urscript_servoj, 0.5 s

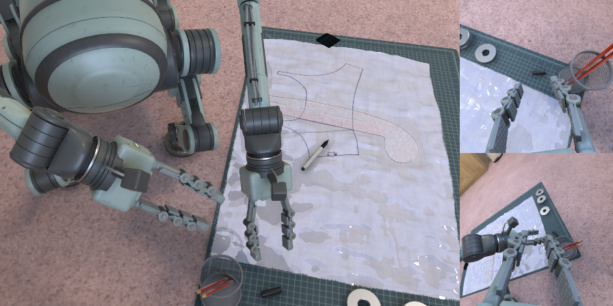R joints 15 9 -32 86 -128 56 0, 540 92 297, 26 73 -63, 45 -67 -59, 34. L joints 1 16 -20 73 10 -36 25, 545 220 100, 56 -7 -83, 7 -99 13, 56. Torso joints 20. Camera 860 14 850, -58 21 -79, 33 95 2
servoj([0.2566, 0.1560, -0.5643, 1.5047, -2.2426, 0.9830, -0.0002]) # right
rq_move(179) # right
servoj([0.0250, 0.2844, -0.3463, 1.2700, 0.1745, -0.6241, 0.4293]) # left
rq_move(131) # left
set_torso([0.020])

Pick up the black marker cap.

servoj([0.2668, 0.1693, -0.5999, 1.5015, -2.2433, 0.9536, 0.0528]) # right
servoj([0.1712, 0.2178, -0.4320, 0.9785, 0.0913, -0.4772, 0.3427]) # left
